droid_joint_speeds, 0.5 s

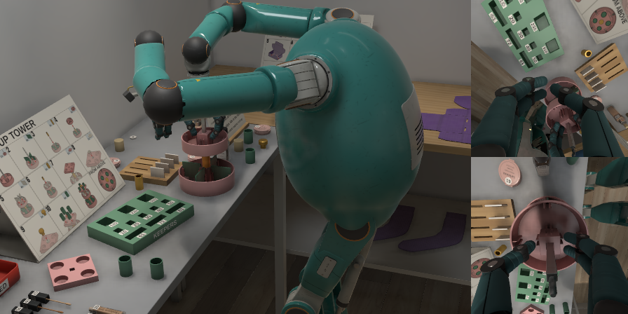R joints 107 21 -77 97 97 -87 -83, 344 96 163, -3 -2 -100, -100 -2 3, 44, tips 0 -31 145, 12 30 147, -12 30 147. L joints 82 75 -53 117 -80 99 18, 401 241 214, -4 -1 -100, 72 -69 -2, 4, tips 0 9 143, 12 -11 145, -12 -11 145. Torso joints 469. Base. Camera -414 1702 914, 35 -84 -42, -93 -37 -4

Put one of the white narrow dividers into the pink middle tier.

[0.19, 0.06, 0.15, -0.05, 0.21, -0.15, -0.03, 0.63, 0.000, 0.000, 0.000, 0.000, 0.000, 0.000, 0.000, 0.000, 0.000, -0.04, -0.63, -0.27, -0.46, -0.44, -0.12, -1.04, 0.90, 0.000, 0.011, 0.005, 0.000, -0.007, 0.003, 0.000, -0.006, 0.003, 0.000, 0.000, 0.000, 0.000]
